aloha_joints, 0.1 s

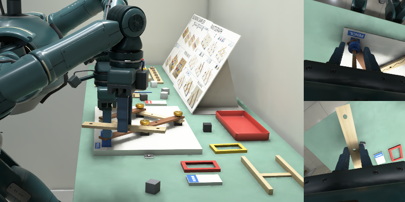R joints 108 91 -82 120 -77 113 -133, 307 -411 139, -1 -1 -100, 25 97 -1, 24. L joints 125 -16 -109 96 125 -62 98, 275 -147 43, 0 0 -100, 0 100 0, 46. Torso joints 243. Base. Camera 260 -1401 442, 10 96 -25, 100 -10 2
[2.176, -0.288, -1.902, 1.673, 2.174, -1.074, 1.704, 0.42, 1.877, 1.583, -1.429, 2.095, -1.341, 1.968, -2.329, 0.22, 0.243, 0.000, 0.000, 0.000]

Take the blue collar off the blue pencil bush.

[2.176, -0.288, -1.902, 1.672, 2.174, -1.075, 1.704, 0.22, 1.877, 1.583, -1.429, 2.095, -1.341, 1.969, -2.329, 0.17, 0.243, 0.000, 0.000, 0.000]
